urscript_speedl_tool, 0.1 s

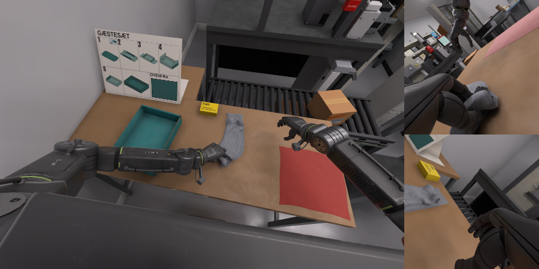R 332 580 364, -5 98 20, -22 -20 95, 47, tips 13 10 104, 18 69 105, 3 69 106, -11 69 102, -23 71 92. L 76 654 278, 31 93 18, -80 36 -48, 6, tips 14 -31 104, 18 -50 106, 3 -50 105, -11 -44 103, -23 -44 92. Base. Head 8 59. Camera 1473, 0 86 52, 100 0 0

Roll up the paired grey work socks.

speedl(in_tool([0.000, 0.000, 0.000, 0.00, 0.00, 0.00]), a=5) # right
rq_move(107) # right
set_thumb([0.000, 0.000, 0.000]) # right
set_index([0.000, 0.000, 0.000]) # right
set_middle([0.000, 0.000, 0.000]) # right
set_ring([0.000, 0.000, 0.000]) # right
set_little([0.000, 0.000, 0.000]) # right
speedl(in_tool([-0.001, -0.008, -0.018, -0.53, -0.01, 0.00]), a=5) # left
rq_move(255) # left
set_thumb([0.000, 0.000, 0.000]) # left
set_index([-0.007, 0.011, -0.005]) # left
set_middle([0.000, 0.000, 0.000]) # left
set_ring([0.000, 0.000, 0.000]) # left
set_little([0.000, 0.000, 0.000]) # left
set_base([0.000, 0.000, 0.00])
set_head([0.00, 0.00])
